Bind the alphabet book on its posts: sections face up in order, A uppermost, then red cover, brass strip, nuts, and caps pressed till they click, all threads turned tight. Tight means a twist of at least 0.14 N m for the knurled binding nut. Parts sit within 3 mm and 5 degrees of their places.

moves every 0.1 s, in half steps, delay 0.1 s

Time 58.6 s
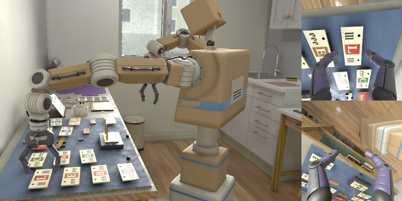C513 R500592650500600500575500434068t500458646i500542646e547504673 L409619477500600500402500482068t500543646i500458647e462533489

L503520504t500494500i500506500e494526517
L506510501t500499500i500502500e497518510
L506502501t500495499i500508499
L506498501t500495500i500505500
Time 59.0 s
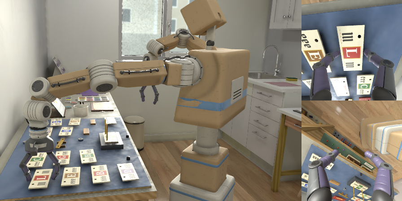C513 R500592650500600500575500434068t500458646i500542646e547504673 L409623477500600500402500482062t500540646i500461647e461537491

Lt500495500i500505500
Lt500500501i500501500
Lt500497499i500506499
Lt500493499i500511498
hold
L506494501t500493499i500511498
L506482501t500493499
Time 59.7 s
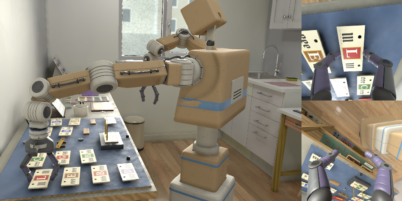C513 R500592650500600500575500434068t500458646i500542646e547504673 L409623477500600500402500482054t500536646i500466646e461537491

L508466506
L521454529
L537450555
L547454576
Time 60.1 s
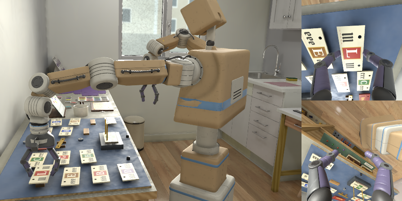C513 R500592650500600500575500434068t500458646i500542646e547504673 L411617481499600500402499482053t500536646i500466646e465530483

L552462587500498500500
L552470592e511478488
L553472595e502478501
L554474595e496474512
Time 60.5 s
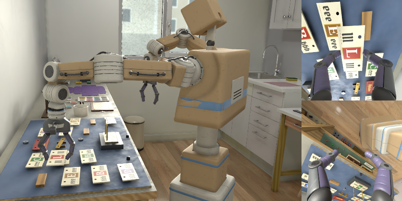C513 R500592650500600500575500434068t500458646i500542646e547504673 L420610498498600500402498481053t500536646i500466646e468526477

L555474594e492472520
L556474592502498496500e487470529
L555472594e483472536
L554472595501498498500e481468546
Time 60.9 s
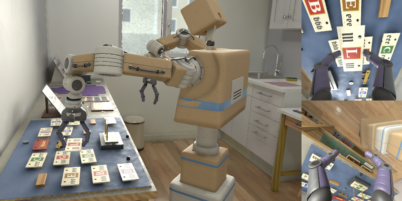C513 R500592650500600500575500434068t500458646i500542646e547504673 L431605518498600500402498481053t500536646i500466646e467520481

L554474595e481464553
L555474594
L555474594500498496500
L553472593e485464573
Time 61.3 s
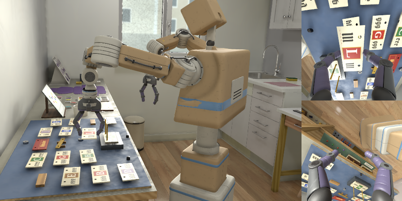C513 R500592650500600500575500434068t500458646i500542646e547504673 L442600537498600500402498480053t500536646i500466646e463513493

L554474595e489460578
L553478593e491470579
L552486592501498498500e492482581
L551494589
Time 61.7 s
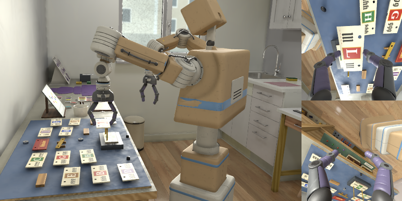C513 R500592650500600500575500434068t500458646i500542646e547504673 L453595556499600499402499479053t500536646i500466646e462506509

L548500586
L538502567
L525502542
L513500518502500501500
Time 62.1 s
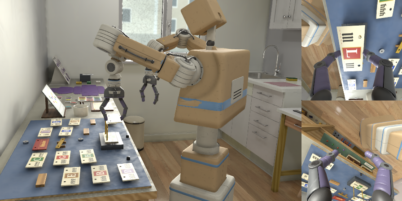C513 R500592650500600500575500434068t500458646i500542646e547504673 L461596572500600499402500478053t500536646i500466646e462506523

hold
L503498499
hold
hold
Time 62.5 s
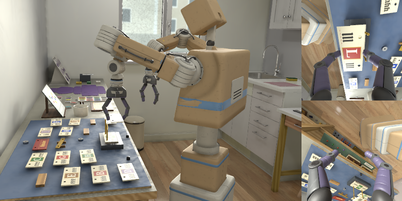C513 R500592650500600500575500434068t500458646i500542646e547504673 L462596573500600500402500478053t500536646i500466646e462506523

hold
L501498498
L499498497
hold
hold
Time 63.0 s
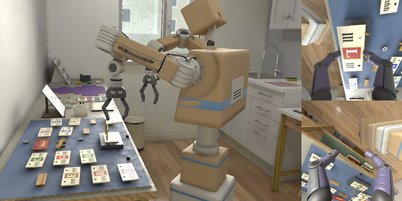C513 R500592650500600500575500434068t500458646i500542646e547504673 L462596573500600500402500478053t500536646i500466646e462507523

L503496499
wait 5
L490502497500498500500
L479506493
L475512492500498500500
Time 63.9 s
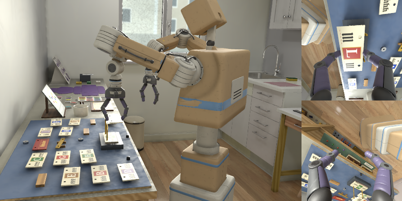C513 R500592650500600500575500434068t500458646i500542646e547504673 L459597572500600500403500478053t500536646i500466646e461507522

L479516493500498500500
L490516497
L500514500
L504508500
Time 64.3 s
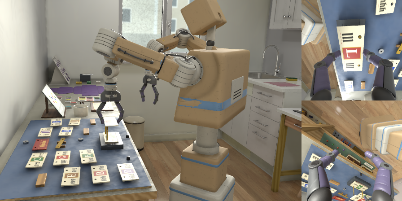C513 R500592650500600500575500434068t500458646i500542646e547504673 L456601572500600500403500477053t500536646i500466646e460510522

hold
hold
hold
L502506501
L502520501
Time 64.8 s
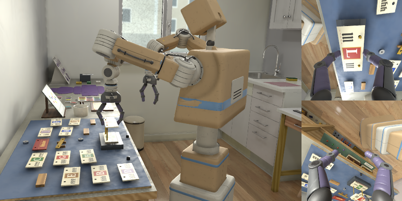C513 R500592650500600500575500434068t500458646i500542646e547504673 L456602572500600500403500477053t500536646i500466646e460511522

L503534499
L503544499
L503548499
L503548499e494528515
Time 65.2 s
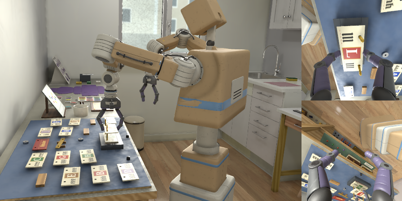C513 R500592650500600500575500434068t500458646i500542646e547504673 L456611572500600500403500477053t500536646i500466646e459516524

L504538500
L504524500t500494499i500508499
L503512499t500498500i500503500
L503504499t500501500i500499500
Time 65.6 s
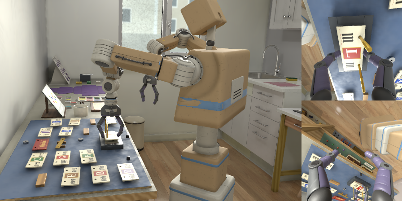C513 R500592650500600500575500434068t500458646i500542646e547504673 L456618572500600500403500477054t500536646i500466646e458520525

Lt500503500i500497500
Lt500505500i500495500
Lt500507500i500493500
Lt500504500i500495500
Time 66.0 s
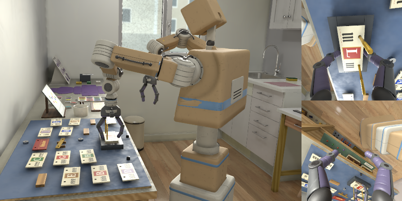C513 R500592650500600500575500434068t500458646i500542646e547504673 L456618572500600500403500477064t500542646i500461647e458520525

Lt500501500
L503494499
L503484499
L503468499
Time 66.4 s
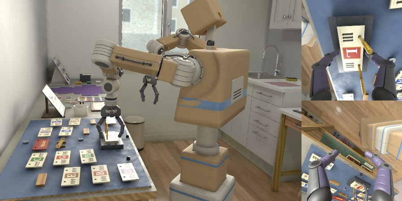C513 R500592650500600500575500434068t500458646i500542646e547504673 L456617571500600500403500477068t500543646i500459647e458519525

L502442501
L504420502
L504410500
L504412500
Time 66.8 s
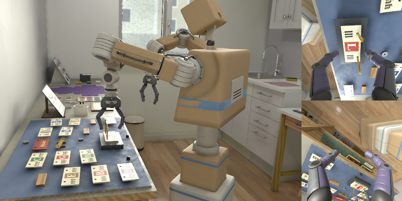C513 R500592650500600500575500434068t500458646i500542646e547504673 L456603572500600500403500477068t500543646i500458647e460511522

L503430499e516458499
L503456499
L502478501
hold
